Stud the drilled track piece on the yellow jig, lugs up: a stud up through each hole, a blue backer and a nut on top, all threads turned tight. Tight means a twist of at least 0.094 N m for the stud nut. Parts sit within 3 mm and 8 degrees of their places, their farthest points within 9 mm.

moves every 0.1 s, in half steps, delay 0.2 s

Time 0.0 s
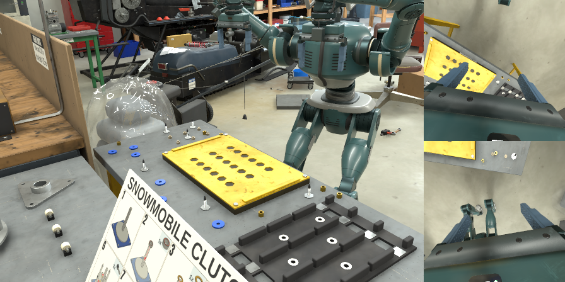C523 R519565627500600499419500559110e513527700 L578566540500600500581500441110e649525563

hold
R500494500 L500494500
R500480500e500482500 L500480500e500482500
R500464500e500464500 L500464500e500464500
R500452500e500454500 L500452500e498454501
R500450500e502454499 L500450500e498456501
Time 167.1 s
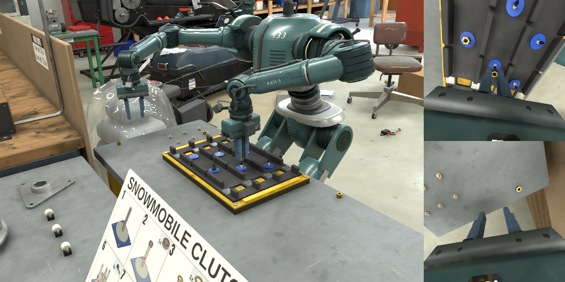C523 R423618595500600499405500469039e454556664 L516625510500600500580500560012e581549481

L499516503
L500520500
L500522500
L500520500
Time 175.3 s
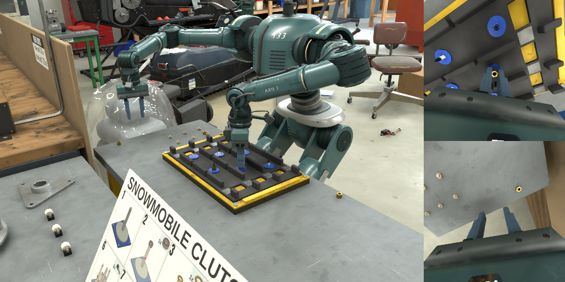C523 R423618595500600499405500469039e454556664 L515631511500600499479499402012e579551481

L502502499499616498500
L501502497499614498500
L501502497500614500500e498498501
L501502497500614500500
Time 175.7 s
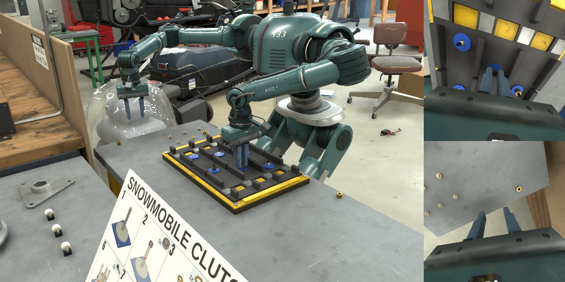C523 R423619595500600499405500469039e454556664 L515631511500600499413500450012e579551481

L501502497500614500500
L501502497500614500500
L501502497500614500500e496498502
L499502498500616500500
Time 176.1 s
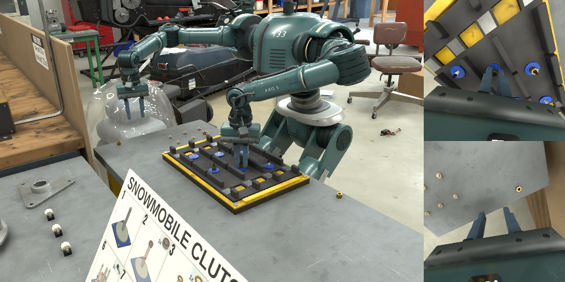C523 R423618595500600499405500469039e454556664 L515631511500600500405500530012e579551481

L499502498500616500500
L499502498500612500500e498498501
L499502498500604500500
L499502498500590500510
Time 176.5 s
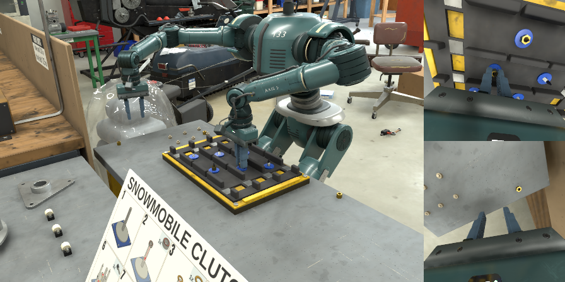C523 R423619595500600499405500469039e454556664 L515631511500600499459501591012e579551481

L499500498500554500507
L498500501500512500500
L498500501500466500500
L500500500500430500500e496496502
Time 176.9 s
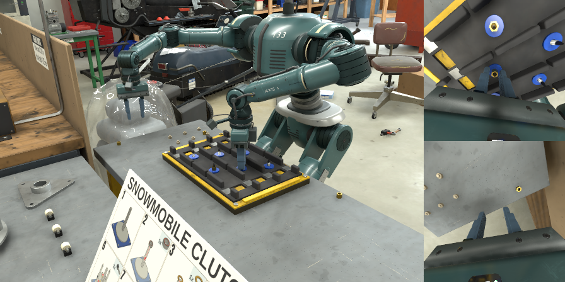C523 R423618595500600499405500469039e454556664 L515631511500600499519501598022e579551481

L500500500500404500500
L500498500498392501500
L500500500498388501500e498500501
L500500500500386500500
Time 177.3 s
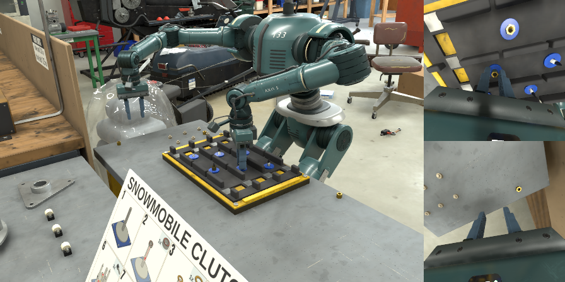C523 R423618595500600499405500469039e454556664 L515631511500600499476501597019e579551481

L500500500500386500500
L500500500500384500500e500498500
L500500500500384500500
L500500500500384500500
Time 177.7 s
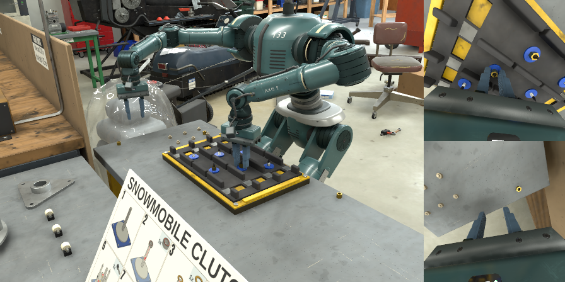C523 R423618595500600499405500469039e454556664 L515631511500600499413500549019e579551481

L500500500500386500500e498502501
L500500500500386500500
L500500500500386500500e496498502
L500500500500384500500
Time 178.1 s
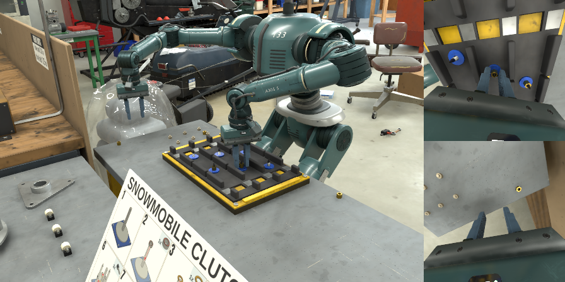C523 R423618595500600499405500469039e454556664 L515631511500600499403500477019e579551481

L500500500500384500500
L500500500500384500500e498500501
L500500500499386498500
L500500500500386500500
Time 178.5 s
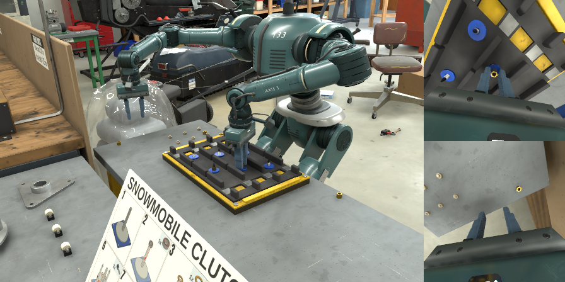C523 R423619595500600499405500469039e454556664 L515631511500600499460499408019e579552481

L500500500500386500500e498502501
L502500499500384500500
L500500500500384500500e496500502
L500502500500384500500
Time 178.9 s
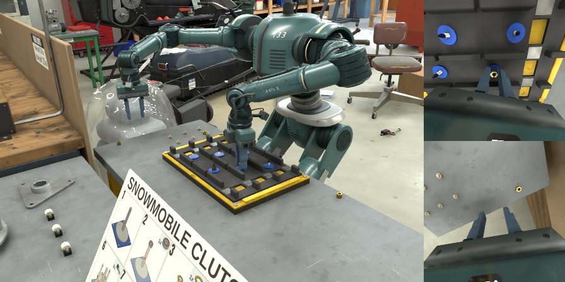C523 R423618595500600499405500469039e454556664 L515631511500600499541499409019e579552481

L500500500500386500500
L500500500500388500500e498498501
L500500500500396500500
L500498500498412501487
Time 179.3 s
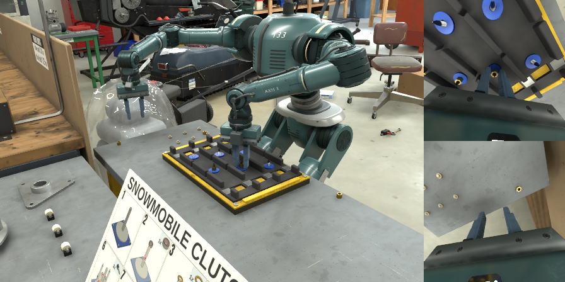C523 R423618595500600499405500469039e454556664 L515631511500600500595500470019e579552481

L500500500500446500500
L500500500500478500500
hold
hold
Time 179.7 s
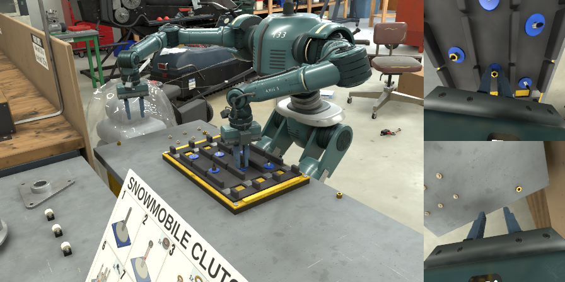C523 R423618595500600499405500469039e454556664 L515631511500600499595500530013e580552480

hold
hold
L500500500500536500500
L500500500500574500500e498496501
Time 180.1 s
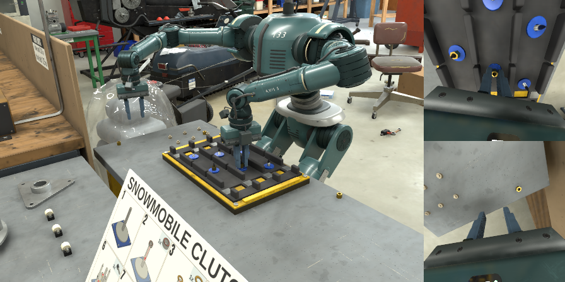C523 R423618595500600499405500469039e454556664 L515631511500600499595500532012e580552480

L500500500500598500500
L501500502500608500500
L501500502500614500500e498496501
L501500502501614497500
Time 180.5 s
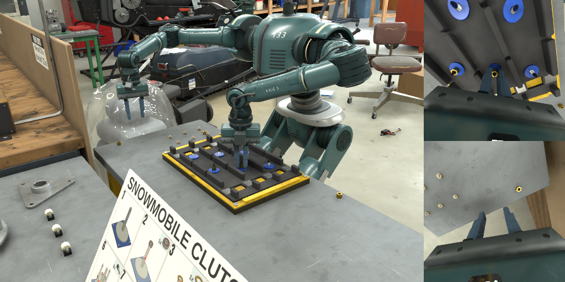C523 R423619595500600499405500469039e454556664 L515631511500600499598500478012e579552481

L501500502501616497500
L503502501502614499500e498498501
L502502499500614500500
L502500499500616500500
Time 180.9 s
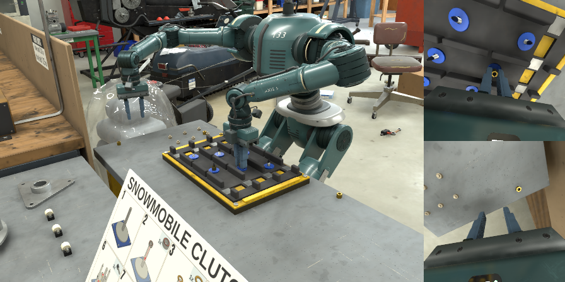C523 R423619595500600499405500469039e454556664 L515631511500600499550499413012e579552481

L502500499499616498500
L502500499499614498500e500494500
L502502499499614498500
L502500499499614498500
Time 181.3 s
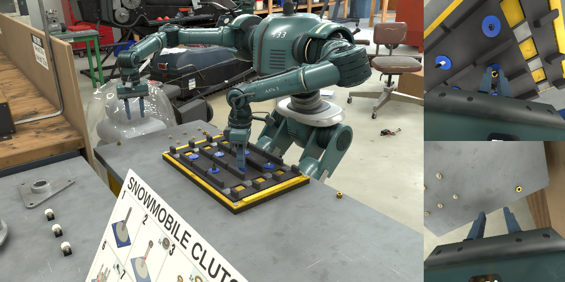C523 R423619595500600499405500469039e454556664 L515631511500600499469499405012e579552481

L502500499500616500500e498500501
L501500497500614500500
L501500497500614500500
L501500497499614498500e500494500
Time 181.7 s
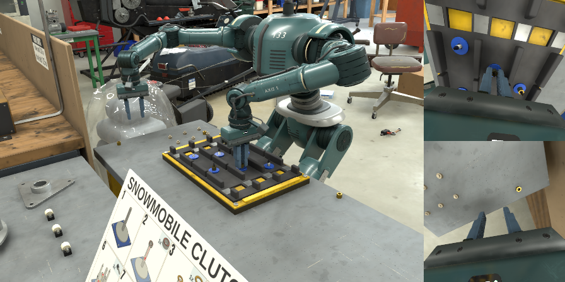C523 R423618595500600499405500469039e454556664 L515631511500600500409500459012e579551481

L501500497500616500500
L501500497498616501500
L501500497498614501500e498496501
L499500498500614500500
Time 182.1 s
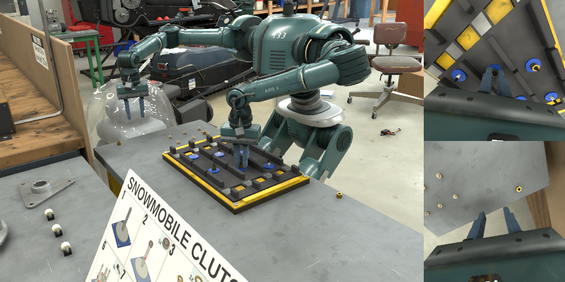C523 R423619595500600499405500469039e454556664 L515631511500600500408500540012e579551481

L499500498500616500500
L499500498500614500500e500496500
L499500498500604500500
L499500498500588500510
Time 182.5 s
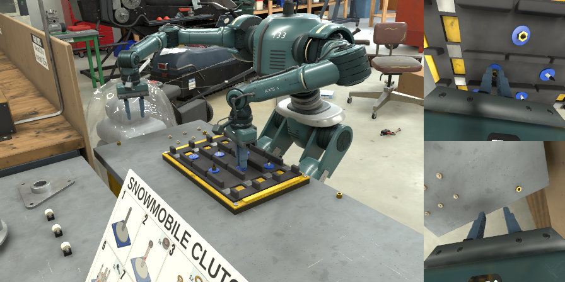C523 R423618595500600499405500469039e454556664 L515631511500600500468500595012e579551481

L499500498500554500507
L500500500498512501500
L498500501498466501500
L500500500500432500500e498496501
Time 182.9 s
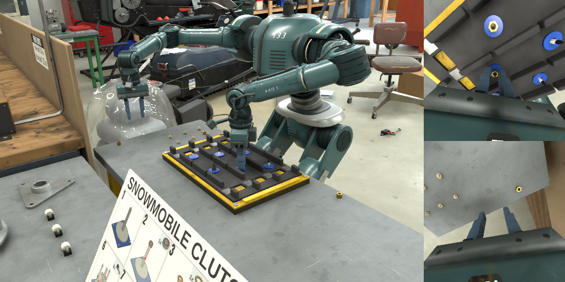C523 R423618595500600499405500469039e454556664 L515631511501600499519501598019e579551481

L500500500500406500500
L500500500500392500500
L501502502500386500500e500500500
L500500500498384501500
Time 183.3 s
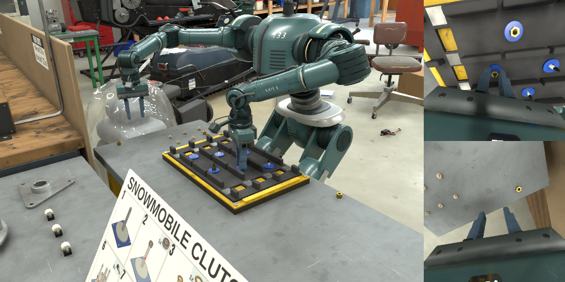C523 R423618595500600499405500469039e454556664 L515631511500600499467501594019e579551481

L500500500498386501500
L500500500500386500500e500500500
L500500500500386500500
L500500500500384500500
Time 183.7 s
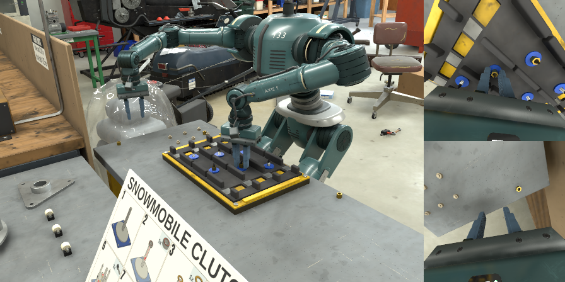C523 R423618595500600499405500469039e454556664 L515632511500600499408500539019e579551481

L500500500500384500500e500500500
L500500500500384500500
L500500500500386500500
L500500500500386500500e500500500
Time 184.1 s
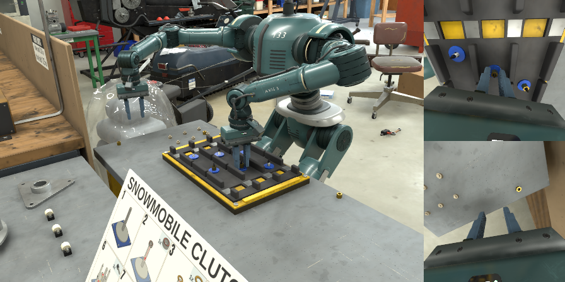C523 R423618595500600499405500469039e454556664 L515632511500600499405500467019e579551481

L500500500500386500500
L500500500500386500500
L500500500500384500500e498500501
L500500500500384500500
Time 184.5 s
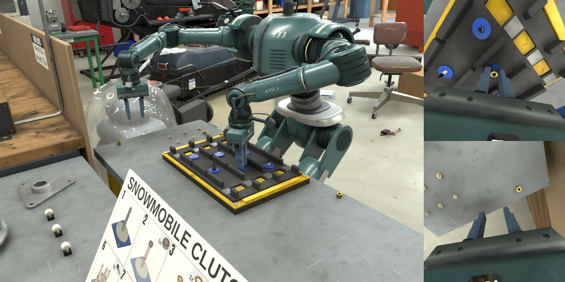C523 R423618595500600499405500469039e454556664 L515631511500600499470499405019e579551481

L500500500500386500500
L500502500500386500500e498500501
L500500500500384500500
L500498500500384500500
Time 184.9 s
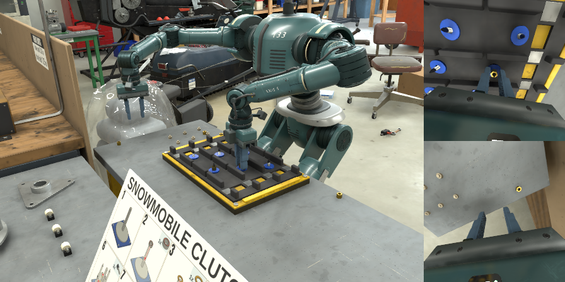C523 R423619595500600499405500469039e454556664 L515632511500600499551500414019e579552481

L500500500500386500500e500500500
L500500500500388500500
L500500500500396500500
L503500501500412500487e498498501
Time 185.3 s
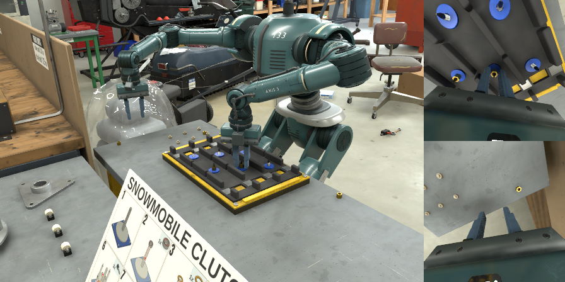C523 R423618595500600499405500469039e454556664 L515632511500600499595500470019e579552481

L500500500500446500500
hold
L500500500500496500500
hold
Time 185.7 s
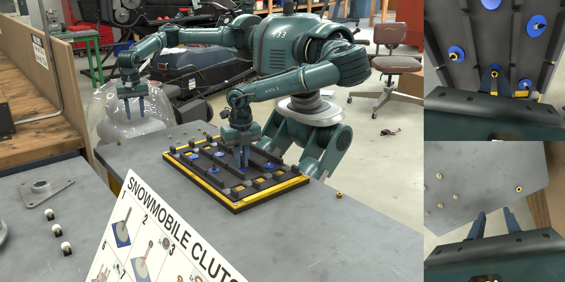C523 R423618595500600499405500469039e454556664 L515631511500600499595500531012e579552481

hold
L500500500500536500500
L500500500500574500500
L500500500500598500500
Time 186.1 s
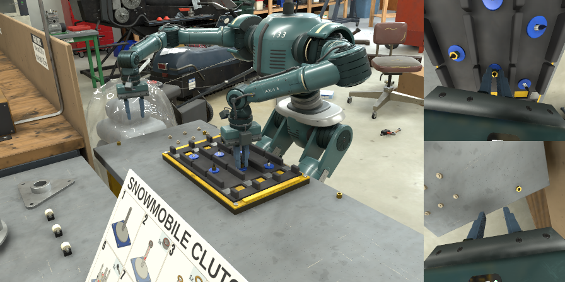C523 R423619595500600499405500469039e454556664 L515631511500600499596500530012e579552481

L500500500500608500500e496496502
L500500500500614500500
L500500500500616500500
L502500499500616500500e496498502
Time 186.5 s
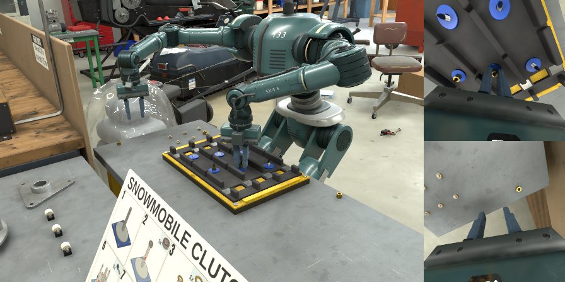C523 R423619595500600499405500469039e454556664 L515631511500600499591500459012e579552481

L502500499499614498500
L502500499499614498500
L502500499499614498500
L502500499500616500500e496496502
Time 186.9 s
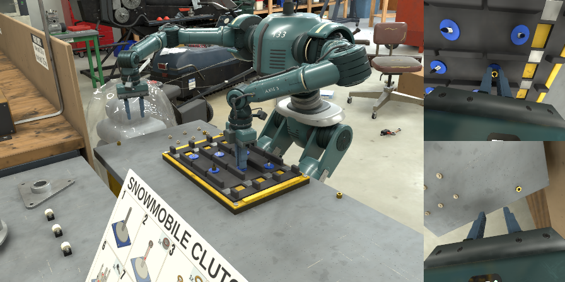C523 R423618595500600499405500469039e454556664 L515632511500600499531499405012e579551481

L502500499499616498500
L502500499499616498500
L502500499499614498500
L502500499500614500500e501496502
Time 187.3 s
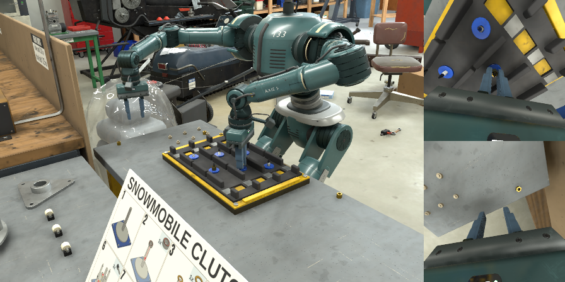C523 R423618595500600499405500469039e454556664 L515632511500600499450499414012e579551481

L501500497500614500500
L501500497500614500500
L501500497500614500500e500496500
L501500497500616500500
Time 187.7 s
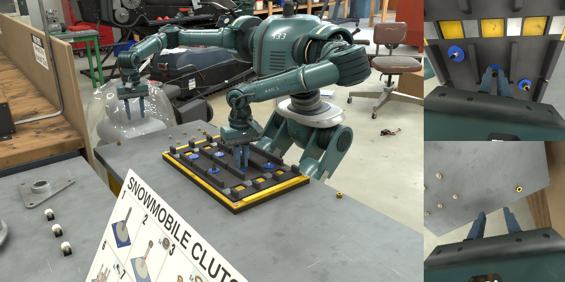C523 R423619595500600499405500469039e454557664 L515632511500600500405500469012e579551481

L501500497497616499500
L501500497498614501500e500496500
L499500498500614500500
L499500498500616500500
